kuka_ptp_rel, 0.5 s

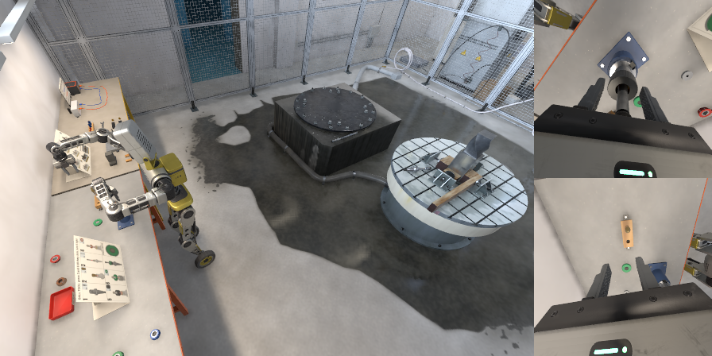R joints 126 47 -113 69 -69 102 -68, 501 -354 349, 0 0 -100, -100 6 0, 44. L joints 97 5 -89 95 97 -91 -156, 368 -58 204, 0 0 -100, 91 42 0, 62. Torso joints 478. Base. Camera 161 1389 1570, -42 -54 -73, -80 60 1

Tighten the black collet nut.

R: PTP_REL {A1 0.00, A2 0.05, A3 0.00, A4 0.07, A5 -0.01, A6 -0.02, A7 0.02}
L: PTP_REL {A1 1.37, A2 0.08, A3 -1.46, A4 0.07, A5 1.25, A6 1.55, A7 37.34}
